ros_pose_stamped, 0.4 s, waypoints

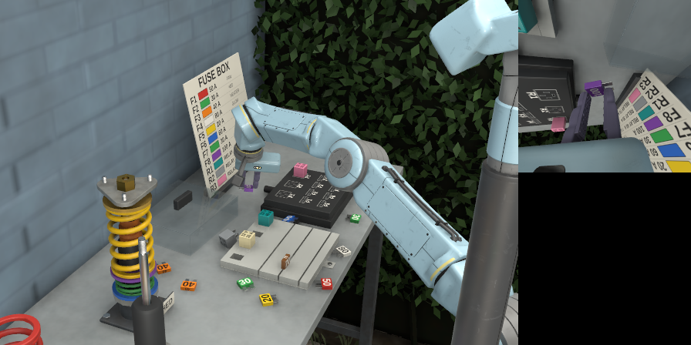R 817 109 78, 28 -3 -96, 40 91 9, 20. Base. Camera -517 670 819, 82 -37 -44, -41 -91 1
pose: {position: {x: 0.8173, y: 0.1093, z: 0.0779}, orientation: {x: 0.209, y: 0.967, z: 0.017, w: 0.143}}
gripper: {position: 0.0205}
base: {forward: 0.0000, left: 0.0000, turn_left: 0.000}

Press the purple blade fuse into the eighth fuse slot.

pose: {position: {x: 0.7681, y: 0.1044, z: 0.0921}, orientation: {x: 0.494, y: 0.867, z: -0.016, w: 0.064}}
gripper: {position: 0.0167}
base: {forward: -0.0001, left: 0.0001, turn_left: 0.000}
